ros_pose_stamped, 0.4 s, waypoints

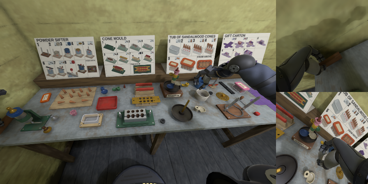R 524 -422 178, 0 0 -100, 100 -1 0, 28, tips 15 26 124, 24 68 125, 6 68 125, -10 40 66, -21 39 59. L 443 746 57, 4 11 -99, 9 -99 -11, 10, tips 15 -35 124, 23 -60 125, 6 -60 125, -10 -40 61, -21 -40 55. Base. Camera 132 -8 549, 71 -7 -70, -10 -100 0
right_pose: {position: {x: 0.5240, y: -0.4220, z: 0.1778}, orientation: {x: -0.712, y: -0.702, z: 0.000, w: 0.001}}
right_gripper: {position: 0.0276}
right_thumb: {thumb_x: 0.0146, thumb_y: 0.0256, thumb_z: 0.1242}
right_index: {index_x: 0.0238, index_y: 0.0680, index_z: 0.1254}
right_middle: {middle_x: 0.0063, middle_y: 0.0684, middle_z: 0.1251}
right_ring: {ring_x: -0.0102, ring_y: 0.0403, ring_z: 0.0662}
right_little: {little_x: -0.0214, little_y: 0.0387, little_z: 0.0594}
left_pose: {position: {x: 0.4431, y: 0.7460, z: 0.0568}, orientation: {x: -0.997, y: -0.044, z: -0.023, w: 0.055}}
left_gripper: {position: 0.0099}
left_thumb: {thumb_x: 0.0150, thumb_y: -0.0350, thumb_z: 0.1237}
left_index: {index_x: 0.0234, index_y: -0.0601, index_z: 0.1251}
left_middle: {middle_x: 0.0056, middle_y: -0.0598, middle_z: 0.1247}
left_ring: {ring_x: -0.0097, ring_y: -0.0402, ring_z: 0.0612}
left_little: {little_x: -0.0206, little_y: -0.0396, little_z: 0.0554}
base: {forward: 0.0000, left: 0.0000, turn_left: 0.000}

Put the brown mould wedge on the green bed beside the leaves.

right_pose: {position: {x: 0.5233, y: -0.4221, z: 0.1782}, orientation: {x: -0.712, y: -0.702, z: 0.000, w: 0.001}}
right_gripper: {position: 0.0272}
right_thumb: {thumb_x: 0.0140, thumb_y: 0.0263, thumb_z: 0.1242}
right_index: {index_x: 0.0230, index_y: 0.0682, index_z: 0.1254}
right_middle: {middle_x: 0.0055, middle_y: 0.0675, middle_z: 0.1251}
right_ring: {ring_x: -0.0102, ring_y: 0.0402, ring_z: 0.0663}
right_little: {little_x: -0.0211, little_y: 0.0385, little_z: 0.0594}
left_pose: {position: {x: 0.3802, y: 0.7185, z: 0.0902}, orientation: {x: -0.997, y: -0.039, z: -0.020, w: 0.056}}
left_gripper: {position: 0.0000}
left_thumb: {thumb_x: 0.0171, thumb_y: -0.0559, thumb_z: 0.1155}
left_index: {index_x: 0.0217, index_y: -0.0495, index_z: 0.1214}
left_middle: {middle_x: 0.0052, middle_y: -0.0498, middle_z: 0.1201}
left_ring: {ring_x: -0.0097, ring_y: -0.0406, ring_z: 0.0579}
left_little: {little_x: -0.0209, little_y: -0.0403, little_z: 0.0524}
